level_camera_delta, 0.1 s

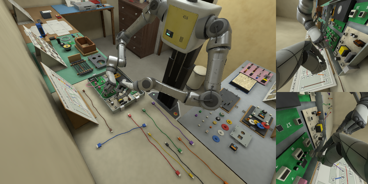R -190 703 622, -57 68 -47, 64 0 -77, 5, tips 16 36 133, 17 65 135, 7 48 67, -11 47 60. L -86 644 533, -60 70 -39, 63 11 -77, 2, tips 16 -36 134, 20 -59 135, 7 -49 68, -11 -46 60. Base. Camera 760, 5 74 67, 100 -7 0

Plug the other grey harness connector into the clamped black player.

R500500500500500500495t502537482i507463480m500500500r500500500 L500500500500500500498t503486496i501518492m500500499r500500500
